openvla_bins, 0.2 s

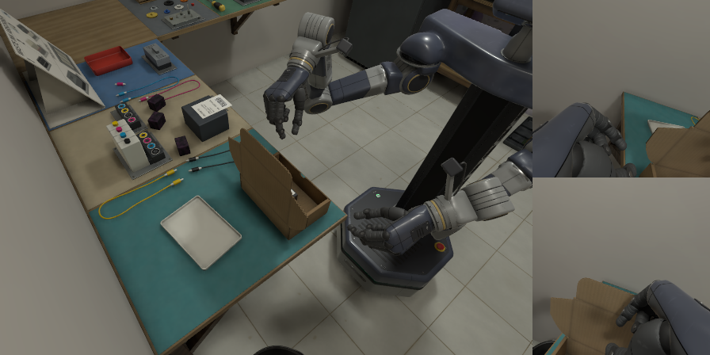R 51 -106 707, 7 92 39, -76 30 -58, 12, tips 15 28 124, 15 66 126, 6 44 75, -10 40 66, -22 39 60. L 190 94 648, -72 -5 70, 55 -65 52, 9, tips 15 -30 124, 16 -64 124, 6 -44 74, -10 -40 66, -22 -40 59. Base. Camera 1562, 1 -62 -78

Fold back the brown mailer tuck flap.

119 128 105 128 128 128 32 128 128 128 128 128 128 128 128 128 128 128 128 128 128 128 100 131 122 129 129 133 13 128 125 127 128 131 128 128 128 127 128 128 127 128 128 127 128 128 128
